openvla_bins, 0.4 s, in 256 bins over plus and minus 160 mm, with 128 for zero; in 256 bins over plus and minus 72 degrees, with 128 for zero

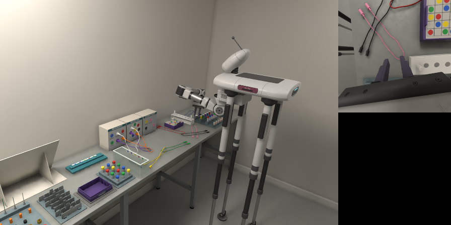R 269 24 2368, -21 98 3, -88 -21 43, 29. Base. Camera 966, 6 -93 -35

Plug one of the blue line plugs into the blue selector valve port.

128 128 128 128 128 128 66 130 89 128
